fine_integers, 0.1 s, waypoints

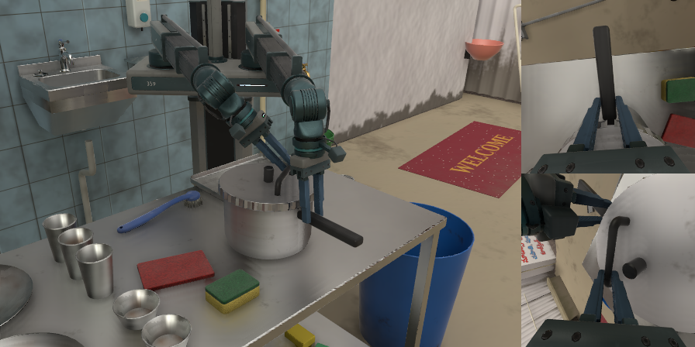R 809 281 1002, 1 67 -74, -18 -73 -66, 13. L 932 337 941, 8 8 -99, 70 -71 0, 28. Camera 1864 273 1455, -91 -5 -41, -5 100 0
80908,28094,100181,-23925,2182,753,1274,93163,33706,94075,-28621,-11706,-1663,2787

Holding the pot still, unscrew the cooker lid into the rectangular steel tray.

80911,28074,99981,-23998,2396,703,30,93152,33587,94077,-28614,-11733,-1666,5585
